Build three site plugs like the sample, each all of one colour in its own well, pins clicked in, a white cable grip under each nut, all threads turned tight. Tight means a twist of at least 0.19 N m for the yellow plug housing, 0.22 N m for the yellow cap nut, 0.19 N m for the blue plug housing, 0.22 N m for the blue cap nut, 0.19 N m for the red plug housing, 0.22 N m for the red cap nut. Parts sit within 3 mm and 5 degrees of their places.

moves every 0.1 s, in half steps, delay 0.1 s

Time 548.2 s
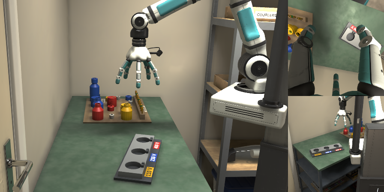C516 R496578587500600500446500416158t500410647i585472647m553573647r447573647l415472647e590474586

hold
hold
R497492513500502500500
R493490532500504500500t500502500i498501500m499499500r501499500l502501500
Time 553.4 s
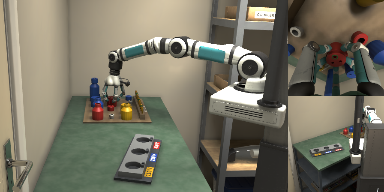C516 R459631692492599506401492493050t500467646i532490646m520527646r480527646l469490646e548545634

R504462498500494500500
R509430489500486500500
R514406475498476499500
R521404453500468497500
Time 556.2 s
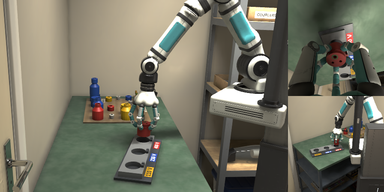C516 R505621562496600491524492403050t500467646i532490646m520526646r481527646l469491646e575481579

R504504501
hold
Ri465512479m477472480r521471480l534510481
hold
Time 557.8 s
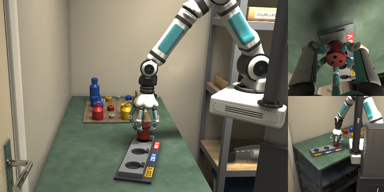C516 R505623562496600491524492403050t500467646i532490646m520527646r480527646l469490646e573483578

R503510500
R504510501
R503510502
R502510501
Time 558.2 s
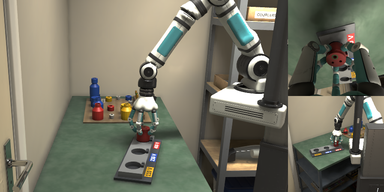C516 R505626562497600492524493403050t500467646i532490646m520527646r480527646l469490646e571484578

R503508500
R503508500
R503508500
R503510500
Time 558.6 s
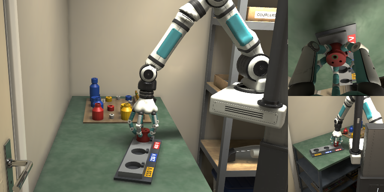C516 R505628562497600492524493403050t500467646i532490646m519527646r480527646l469490646e569485578

R503510500
R502510501
R502506501
R503502500
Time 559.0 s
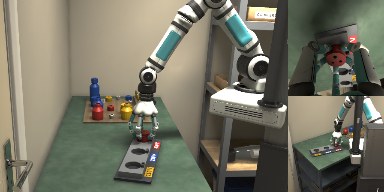C516 R505631562497600492524493403050t500467646i532490646m519527646r480527646l469490646e568486577

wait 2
Rt500513495i481506492m488484492r512485492l518506493
R503498500t500501500i499500500m500499500r500499500l501500500
Rt500499500i501500500m500501500r500501500l499500500
hold
Rt500500499m500500499r500500499
Rt500500499i500500499m500501500l500500499
Rt500496500i504499500m503504500r497504500l496499500
Rt500494500i506498500m503505500r496505500l494498500
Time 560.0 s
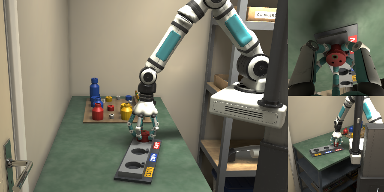C516 R505631562497600492524493403056t500464646i534489646m521529646r479529646l466489646e567487577

hold
Rt500498500i502499500m501502500r499502500
R502494501l499500500
R502480501
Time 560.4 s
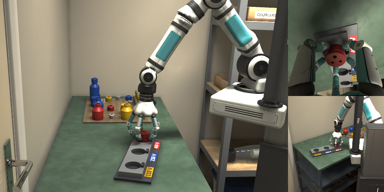C516 R505631562497600492524493403066t500459646i539488646m524533646r476533646l461487646e567487577

R502462504
R499436517
R494416534i501500500m501501500r500501500
R484418566503500500500
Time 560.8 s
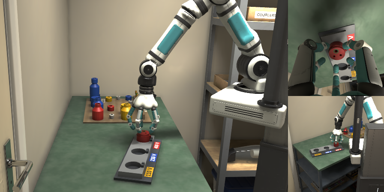C516 R504621564497600492524493403066t500459646i539487646m524533646r476533646l461488646e572483579

R477434596
R470458614504500498500
R469476622t500499500
R470490624504498498500
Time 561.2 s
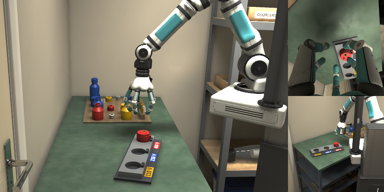C516 R499609585497600494524494403067t500459646i540487646m525534646r476534646l461488646e578479586

R469496625
R470498624504500498500
R470500624
R469500622504500501500
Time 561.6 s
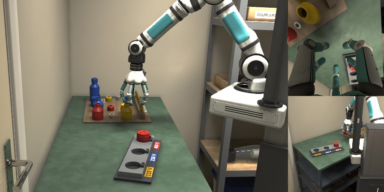C516 R493608611499600495525496403068t500458646i540487646m525534646r476534646l461488646e573483596

R469500625504500501500
R470504624506500499500
R471512622
R472526615504500501500
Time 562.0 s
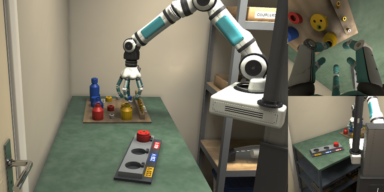C516 R486610638500600497525498403068t500458646i540487646m525534646r476534646l461488646e567490607

R475538604504500501500
R481548577
R489552550503500500500
R497542523
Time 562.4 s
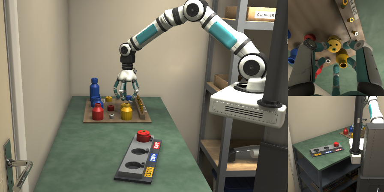C516 R481618658500600499525499403068t500458646i540487646m525534646r476534646l461488646e560501618

R499528507
R502512501
hold
R503498500
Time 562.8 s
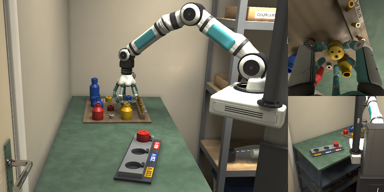C516 R481624660500600500525500403068t500458646i540487646m525534646r476534646l461488646e557506620

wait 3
R503510500500498500500
R503522500i498500500m499499500r500499500l501500500
R503524500500498500500t500504500i495501500m497496500r502496500l504501500
R502518501t500507500i492502500m495493500r504494500l508502500
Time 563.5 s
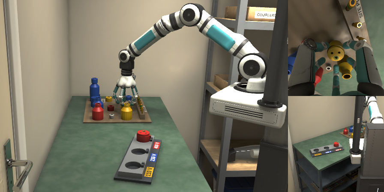C516 R481626659500600500525500403068t500458646i540487646m525534646r476534646l461488646e556507620

Rt500510500i490503500m494492500r506492500l510503500
R503502500t500510500i491503500m494492500r506492500l509503500
R503498500t500505498i491503497m495493497r505493497l508503497
Rt500502499m496494497r503495498
